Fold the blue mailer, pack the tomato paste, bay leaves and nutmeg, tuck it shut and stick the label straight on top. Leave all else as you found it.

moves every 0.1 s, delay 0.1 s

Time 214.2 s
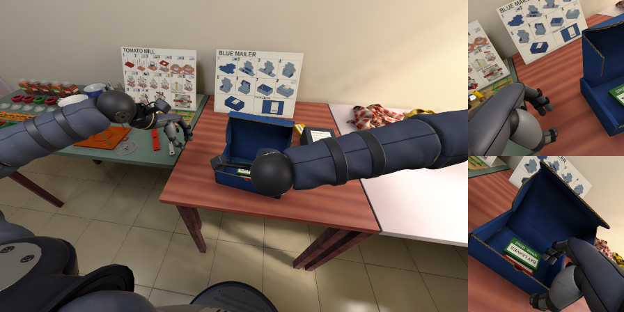C547 R523603323504599514523486596062t515508625i524585626m506585626r490540566l479539559e593536289 L462598354530595493476500403028t515475624i524432625m506432625r490460566l479461560e377561285

hold
hold
hold
R513499494500505501500t500493500i500507500m500507500
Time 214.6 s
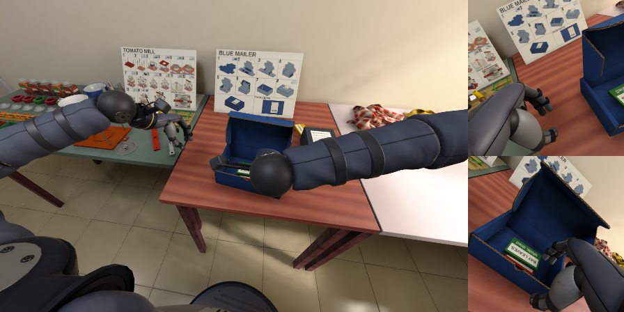C547 R522603323504599514523486596062t515508625i524585626m506585626r490540566l479539559e593536290 L462598354530595493476500403028t515475624i524432625m506432625r490460566l479461560e377561285

R527497488499510501500
R537496484499514501500e525495486
R543495482499516502500e527495482
R545495483499517502500e530498479
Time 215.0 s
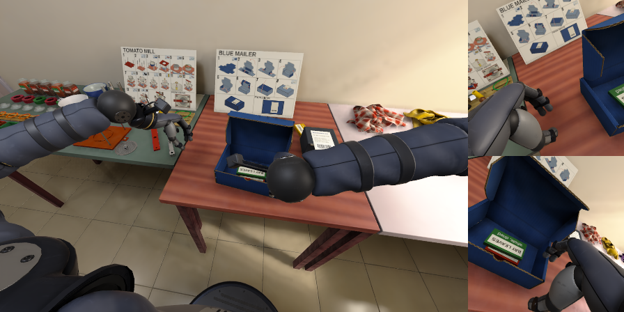C547 R535601318504599512539487591075t515502625i524591626m507592626r490540566l479539559e599536286 L462598354530595493476500403028t515475624i524432625m506432625r490460566l479461560e377561285

R545496486498517501500e529500478
R544498496498517501500e526501478
R542499508498518501500
R540500521499518501500
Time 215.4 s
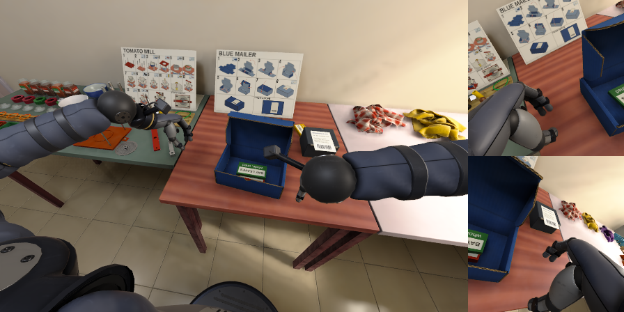C547 R554600314504600509562491578075t515501625i524592626m507592626r490540566l479539559e613536276 L462598355530595493476500403028t515475624i524432625m506432625r490460566l479461560e377561285

R537502529499517501500
R536503533499517501500
R536503533499517501500e501503499
R536502533499517501500e499501501
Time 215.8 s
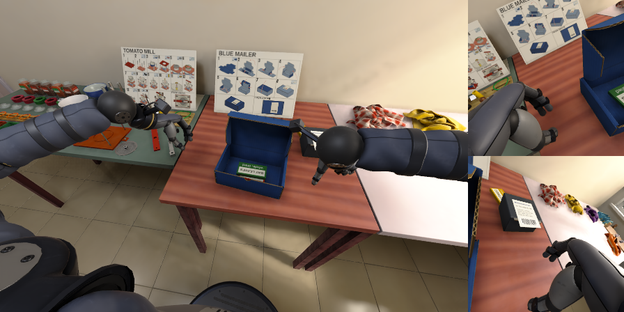C547 R571601327504600506581494559075t515501625i524592626m507592626r490540566l479539559e618538271 L462598354530595493476500403028t515475624i524432625m506432625r490460566l479461560e377561285

R536501533499517501500e498503503
R536502533499516501500e496506506
R536503534499516501500e493506509
R537503534500517501500e490507512
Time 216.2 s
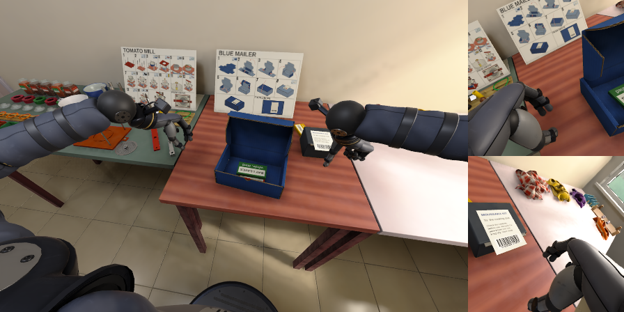C547 R587602341503600502593497537075t515501625i524592626m507592626r490540566l479539559e617540272 L462598354530595493476500403028t515475624i524432625m506432625r490460566l479461560e377561285

R536503533500517501500e487507514
R534502531499516501500e484507516
R532502529499515501500e481508518
R527501526500513500500
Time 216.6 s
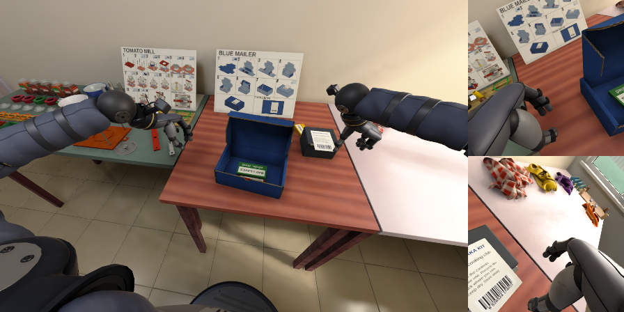C547 R603603355501600500599500512075t515501625i524592626m507592626r490540566l479539559e612543278 L462598354530595493476500403028t515475624i524432625m506432625r490460566l479461560e377561285

R522501520500510500500
R512500511501505500500
R503500503501502500500
hold
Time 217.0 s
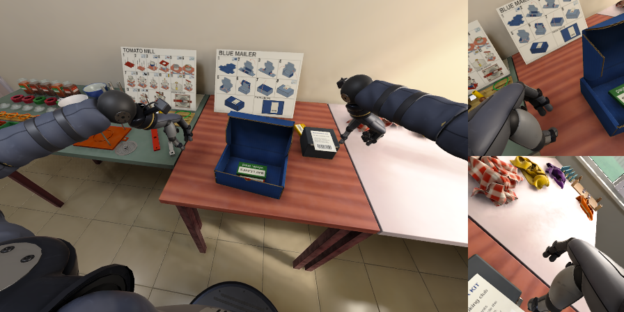C547 R611604362500600500600500500075t515501625i524592626m507592626r490540566l479539559e605546284 L462598354530595493476500403028t515475624i524432625m506432625r490460566l479461560e377561285

R499500500
hold
B501500501
B509500509
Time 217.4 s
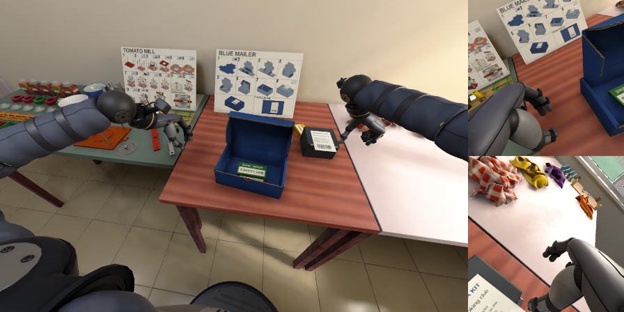C547 R611604363500600500600500499075t515501625i524592626m507592626r490540566l479539559e604546284 L462598354530595493476500403028t515475624i524432625m506432625r490460566l479461560e377561285

B524500523
R499502503 L499502502 B539501538
R499504506 B547502547
B549502549
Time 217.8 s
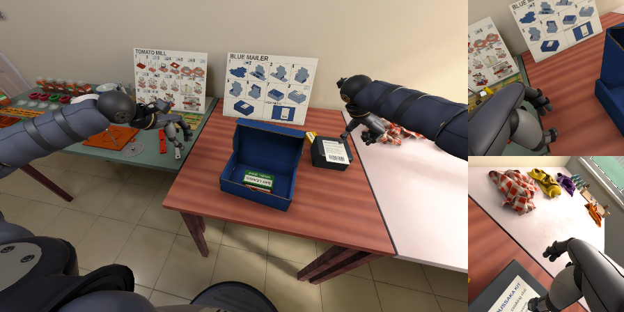C547 R610604363500600500600500499075t515501625i524592626m507592626r490540566l479539559e605546280 L461598355530595493477500403028t515475624i524432625m506432625r490460566l479461560e377561286

B544502542
B532501531
B516501515
R502497496 L501497497
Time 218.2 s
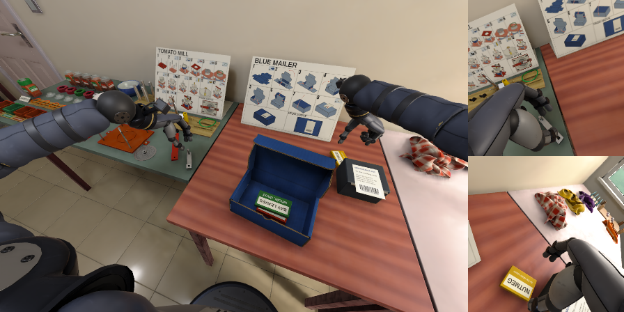C547 R610604362500600499600500499075t515501625i524592626m507592626r490540566l479539559e604546282 L461599354530595492476499403028t515475624i524432625m506432625r490460566l479461560e377561284

hold
hold
hold
hold
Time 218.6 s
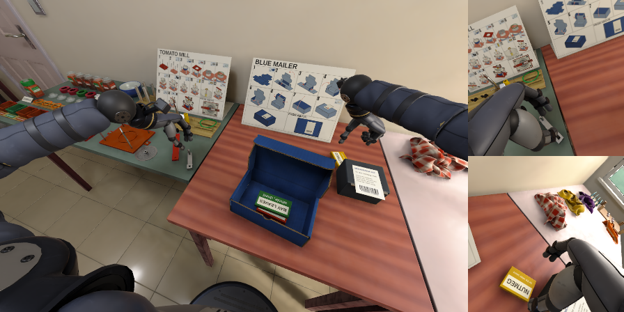C547 R611604363500600500600500499075t515501625i524592626m507592626r490540566l479539559e604546285 L461598355530595493476500403028t515475624i524432625m506432625r490460566l479461560e377561286

hold
hold
hold
hold
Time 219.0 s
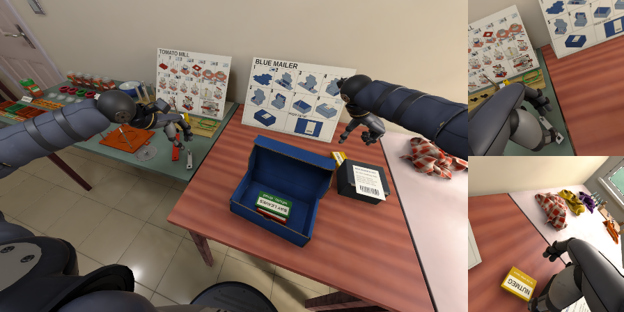C547 R611604363500600500600500499075t515501625i524592626m507592626r490540566l479539559e604546285 L461598355530595493476500403028t515475624i524432625m506432625r490460566l479461560e377561286

R500513501 B500500500
R499526501
R499535502
R499538502500501500500
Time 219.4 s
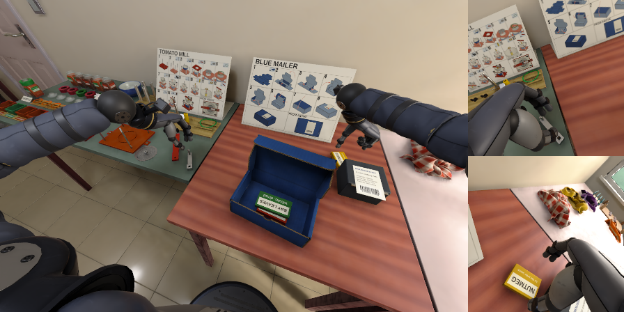C547 R611611363500600500600500499075t515501625i524592626m507592626r490540566l479539559e604549285 L461598354530595493476500403028t515475624i524432625m506432625r490460566l479461560e377561285

R499535501
R499529502
R499523501e494509503
R500516500
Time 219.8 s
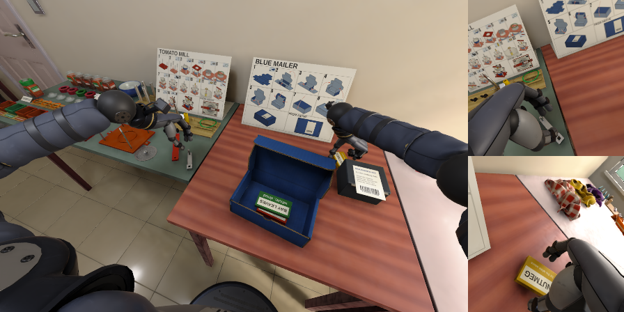C547 R610626364500600500600500498075t515501625i524592626m507592626r490540566l479539559e601558287 L461598354530595493476500403028t515475624i524432625m506432625r490460566l479461560e377561285

R500508500
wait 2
Rt500504500i500497500m500495500
hold
Ri500497500
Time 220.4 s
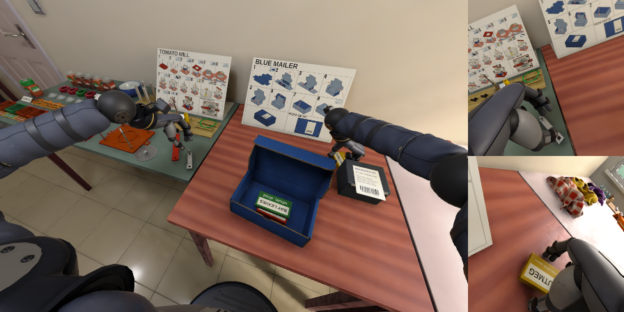C547 R610629364500600500600500498075t515502625i524591626m506592625r490540566l479539559e600559288 L462598354530595493476500403028t515475624i524432625m506432625r490460566l479461560e377561285

Rt499503500i500497500m500495500
Rt499503500i500497500m500495500
Rt500503500i500497500m500495500
Rt500503500i500497500m500495500
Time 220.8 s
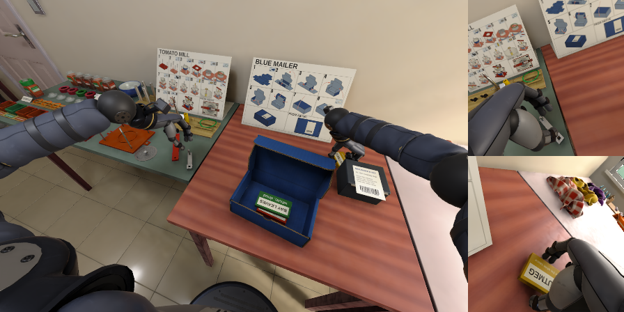C547 R610629364500600500600500498065t515506625i524587626m506587625r490540566l479539559e600559288 L461598354530595493476500403028t515475624i524432625m506432625r490460566l479461560e377561285

Rt500503500i500496500m500495500
Rt500503500m500495500
Rt500503500i500496500m500495500
Rt500504500i500496500m500495500
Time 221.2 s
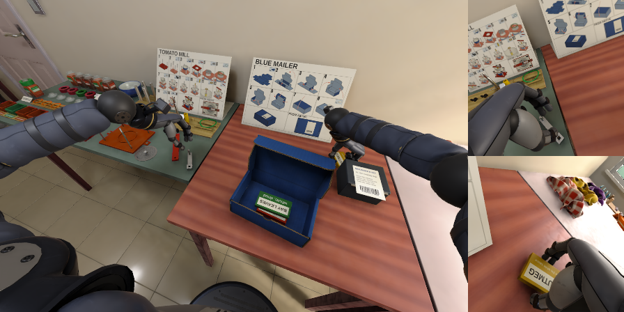C547 R610629364500600500600500498058t515509625i524584626m506581625r490540566l479539559e600559288 L461598354530595493476500403028t515475624i524432625m506432625r490460566l479461560e377561285

Ri500495500m500495500
Rt500504500m500495500
Rt500504500i500495500m500495500
Rt500499500i499494500m500501500
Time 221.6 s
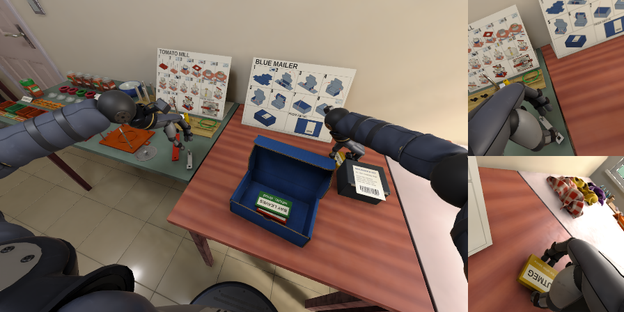C547 R610629364500600500600500498051t515512625i524580626m506576625r490540566l479539559e600559288 L462598354530595493476500403028t515475624i524432625m506432625r490460566l479461560e377561285

Rm500501500
Ri500494500
Ri500494500
Ri500493500
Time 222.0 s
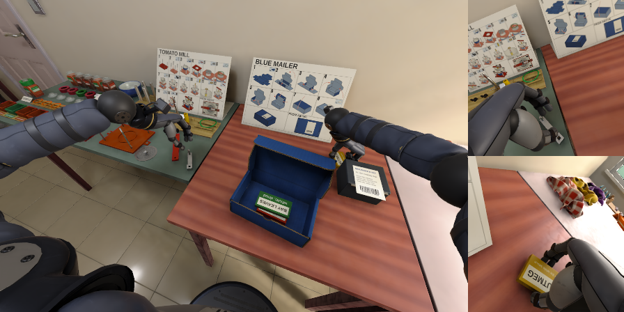C547 R610629364500600500600500498050t515511625i524576626m506577625r490540566l479539559e600559288 L462598354530595493476500403028t515475624i524432625m506432625r490460566l479461560e377561285

Rt500505499i500498499m500498499
Rt501507499i499498499m500497499r500500497l500500498
Rt501508499i499498499
Rt501506500i499496500m500497500l501500497
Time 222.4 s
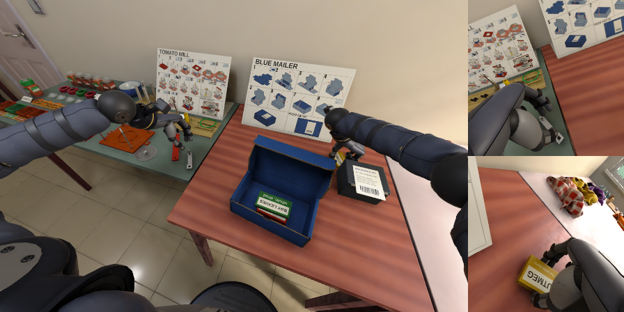C547 R610629364500600500600500498048t515511624i524575626m506575625r490540565l479539559e600559288 L462598354530595493476500403028t515475624i524432625m506432625r490460566l479461560e377561285

Rr499500497
Rl500501498
hold
hold
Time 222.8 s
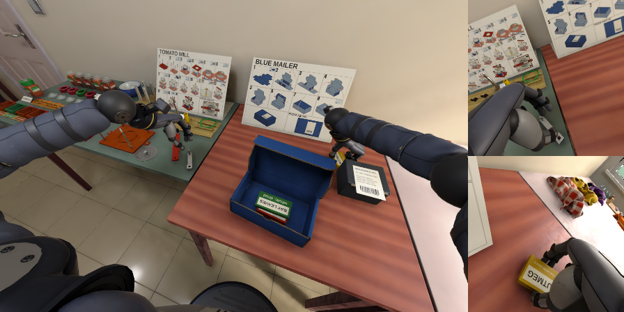C547 R610629364500600500600500498048t515512624i524575626m506575625r490540561l479540556e600559288 L462598354530595493476500403028t515475624i524432625m506432625r490460566l479461560e377561285

R500486500i500496499r500501499l500500499
R500470500
R501458500
R501455499
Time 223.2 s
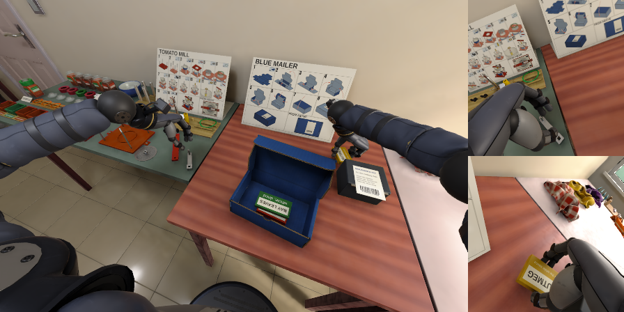C547 R610620364500600500600500498048t515512624i524574626m506574625r490541560l478540555e601556287 L461598354530595493476500403028t515475624i524432625m506432625r490460566l479461560e377561285

R501459500
R500468500e500482499
R500483500
hold
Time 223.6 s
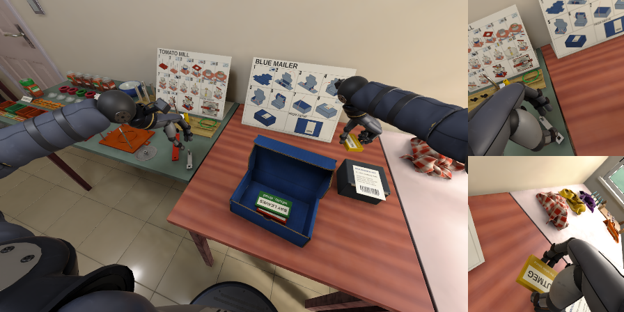C547 R610604364500600500600500498048t515512624i524574626m506574625r490541560l478540555e603547286 L461598354530595493476500403028t515475624i524432625m506432625r490460566l479461560e377561285

hold
R500500500
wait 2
R500499501
hold
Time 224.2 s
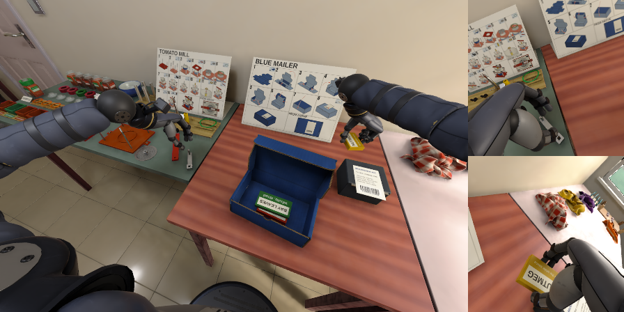C547 R610604364500600500600500498048t515512624i524574626m506574625r490541560l478540555e603546286 L462598354530595493476500403028t515475624i524432625m506432625r490460566l479461560e377561285

hold
hold
B496500496
B484500484
B468501469
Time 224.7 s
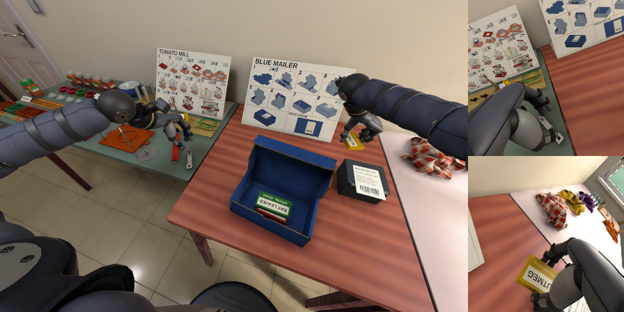C547 R610604364500600500600500498048t515512624i524574626m506574625r490541560l478540555e602546286 L461598354530595492476500403028t515475624i524432625m506432625r490460566l479461560e377561285

R501497494 L501497495 B456502457
R502496493 L502496494 B451502452
B453502455
B461501463
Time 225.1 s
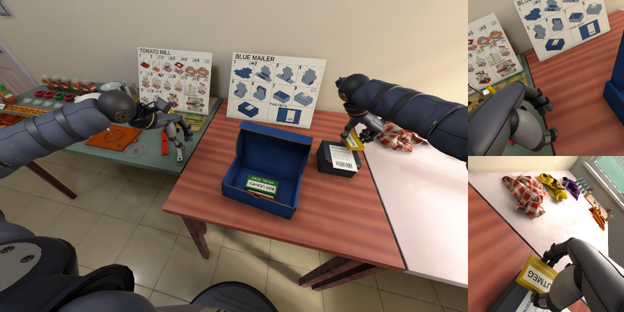C547 R610604364500600500600500498048t515512624i524574626m507574625r490541560l478540555e602547286 L462598355530595493476500403028t515475624i524432625m506432625r490460566l479461560e377561286

B475501477
L498502503
R499502504
hold
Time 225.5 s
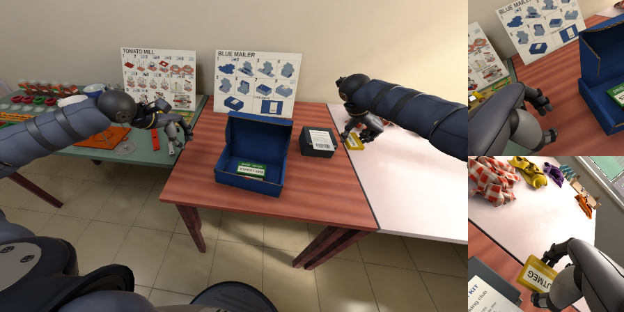C546 R611603364500600500600500498048t515512624i524574626m506574625r490541560l478540555e603547287 L462598355530595493476500403028t515475624i524432625m506432625r490460566l479461560e377561287

hold
hold
hold
hold
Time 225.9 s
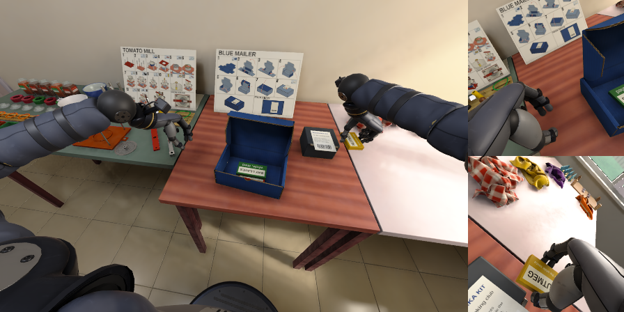C547 R610604364500600500600500498048t515512624i524574626m507574625r490541560l478540555e602547286 L462598355530595493476500403028t515475624i524432625m506432625r490460566l479461560e377561286

hold
hold
hold
R493500487500495500500
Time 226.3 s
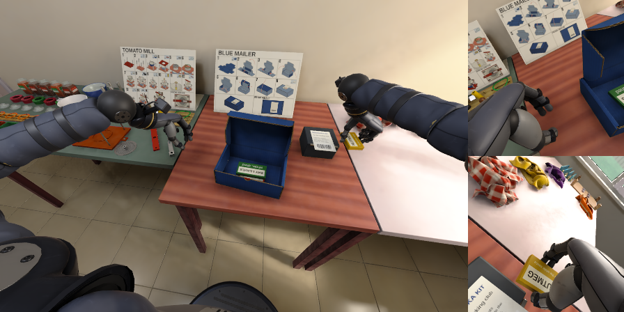C547 R610604364500600500600500498048t515512624i524574626m507574625r490541560l478540555e602546286 L462598354530595493476500403028t515475624i524432625m506432625r490460566l479461560e377561285

R485502475501490499500
R480502465501487499500
R476503459501485499500e529493474
R473502457501484499500e525493475
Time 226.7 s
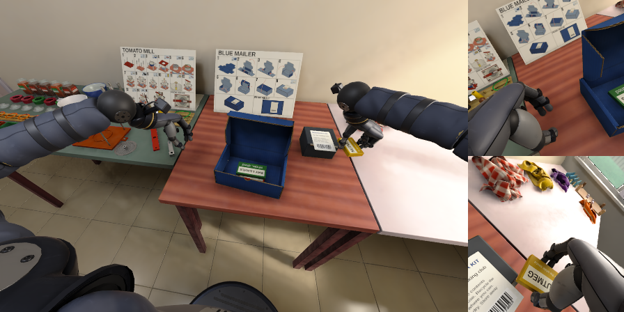C547 R604605355501600501599499511048t515512624i524574626m507574625r490541560l478540555e612545279 L462598355530595493476500403028t515475624i524432625m506432625r490460566l479461560e377561285

R471502458500484499500e520495478
R468500462500484499500e513495484
R465498466501484499500e507494490
R462496468501484498500
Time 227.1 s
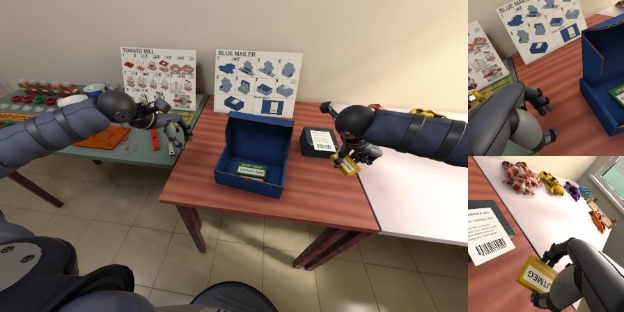C547 R592605337503600503594496535048t515512624i524574626m507574625r490541560l478540555e621542269 L462598355530595492476500403028t515475624i524432625m506432625r490460566l479461560e377561285

R460495470500484498500
R459495471500484499500
R459495471500484499500e493494507
R459495473500483499500e489492510
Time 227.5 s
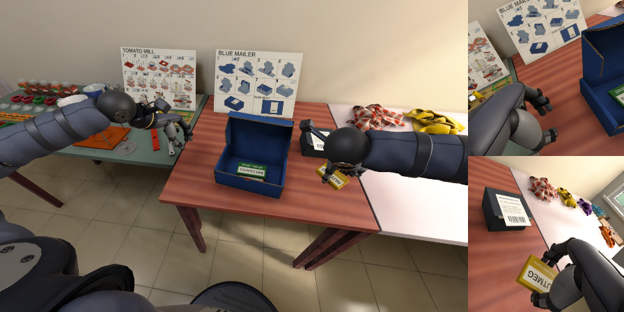C547 R574603324505600506582493557048t515512624i524574626m507574625r490541560l478540555e621540269 L462598355530595493476500403028t515475624i524432625m506432625r490460566l479461560e377561285

R458495476501483499500e485493514
R455497486501483499500e477496521
R453500497501483499500e471496525
R452502505500483499500
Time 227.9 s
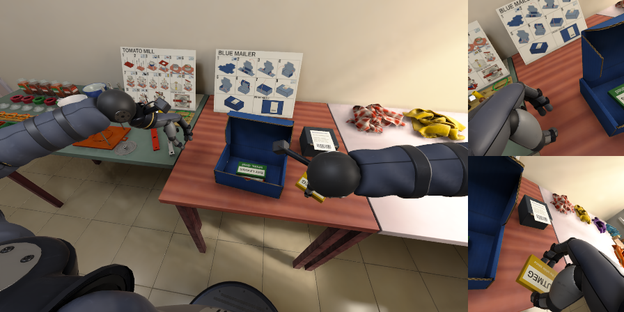C547 R555601314505599509564490576048t515511624i524574626m507574625r490541560l478540555e613537276 L462598355530595493476500403028t515475624i524432625m506432625r490460566l479461560e377561286

R452502510501484498500
R452502513501484499500
R454503515501484499500e469499518
R460505522501487499500e471500515
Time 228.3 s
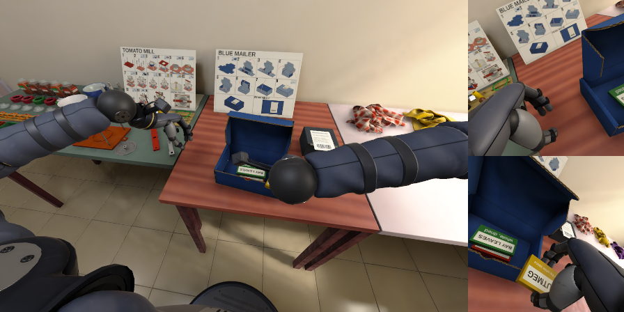C547 R534602318505599511543488589048t515512624i524574626m507574625r490541560l478540555e599537287 L462598355530595493476500403028t515475624i524432625m506432625r490460566l479461560e377561285

R467506531501490500500e476505512
R479509540e484509509
R491512544499498501500e490511506
R497518539496499502500e493514505
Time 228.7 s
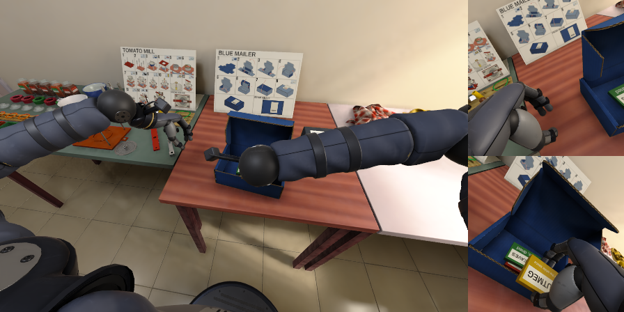C547 R519605331504599513529487595048t515511624i524574626m507574625r490541560l478540555e588539292 L462598355530595493476500403028t515475624i524432625m506432625r490460566l479461560e377561285

R500524529494500502500
R502525518493501503500
R503523509493501503500
R503516503496500502500
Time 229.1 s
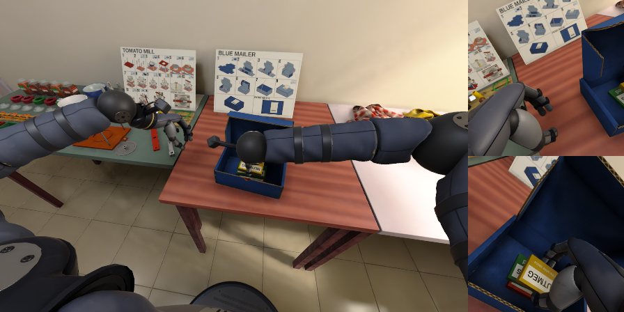C547 R518615344502600504529496596048t515511624i524574626m507574625r490541560l478540555e585546294 L462598355530595493476500403028t515475624i524432625m506432625r490460566l479461560e377561285

R502510500
R501506500
R500505500
hold
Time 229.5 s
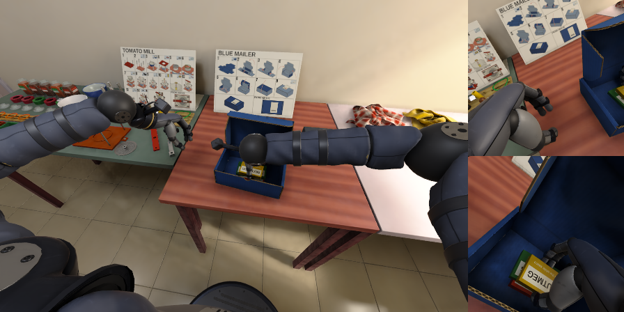C547 R518620344500600500528500596048t515511624i524574625m506574625r490541560l478540555e585550295 L462598355530595493476500403028t515475624i524432625m506432625r490460566l479461560e377561285

hold
R500500500500500500500
hold
hold
hold
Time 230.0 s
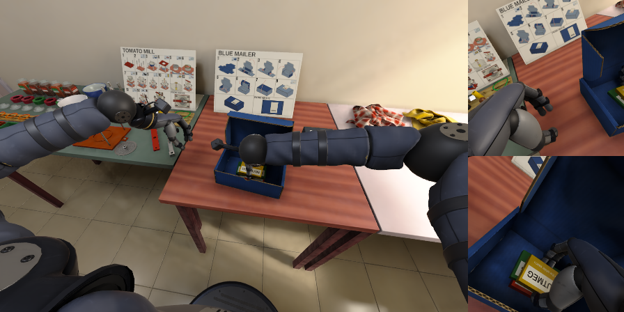C547 R518620344500600501529499596048t515511624i524574626m506574625r490541560l478540555e585550295 L462598355530595493476500403028t515475624i524432625m506432625r490460566l479461560e377561285

Rt500505500i499497500
Rt500502500i500499500m500499500
Rt500499500i500501500m500501500
Rt500498500i500502500m500502500
Rt500497500i500503500m500503500
Rt500496500i500504500m500504500
Rt500498500i500504500
Rt500501500i500503500m500503500
Ri500502500
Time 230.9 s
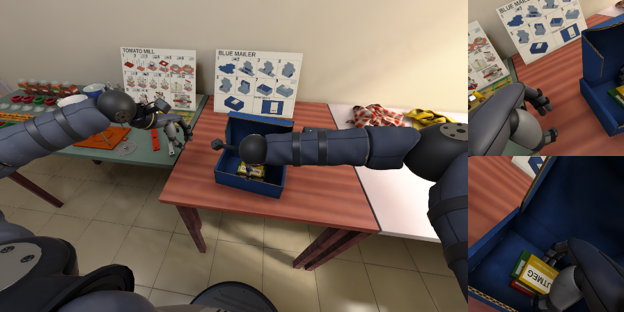C547 R518620344500600501529499596056t515507624i524578626m507578625r490541560l478540555e585550295 L462598355530595493476500403028t515475624i524432625m506432625r490460566l479461560e377561285

R500493500i500502500
R500484498501500499500i500501500
R500473492506500498500t500501500i500503500m500503500r500500502l500500502
R499465484511500497500t500501500l501499502
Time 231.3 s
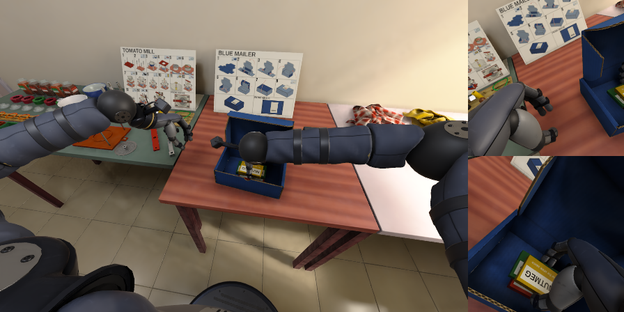C547 R518617344501600501529498596056t515509624i524581626m507580625r490541560l478540555e586548294 L462598355530595493476500403028t515475624i524432625m506432625r490460566l479461560e377561285

R501470471509500497500t500502500l501499503e503479496
R504482459504500498500r500500502l501499503e506484495
R506490457r500500502l500500502e507490495
R506493460r500500502l500500502e505494496
